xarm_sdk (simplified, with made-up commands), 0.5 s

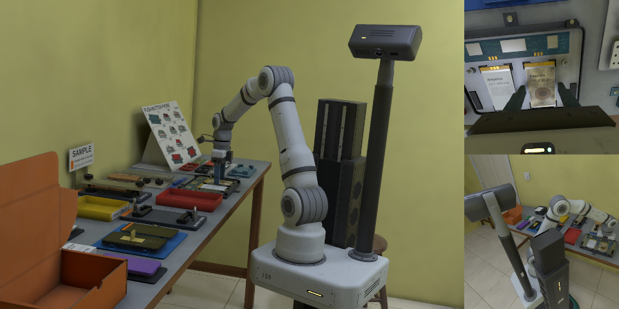R -162 -478 31, 0 0 -100, -93 -37 0, 66. Base. Camera 1366 634 502, -81 -56 -19, -58 81 7
arm.set_servo_cartesian([-162.5, -478.3, 31.1, 179.8, -0.1, -68.2])
arm.set_gripper_position(508)
base.move(0.0, 0.0, 0.0)

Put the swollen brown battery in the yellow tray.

arm.set_servo_cartesian([-162.8, -479.2, 26.3, 179.9, -0.1, -68.2])
arm.set_gripper_position(485)
base.move(0.1, 0.0, 0.0)
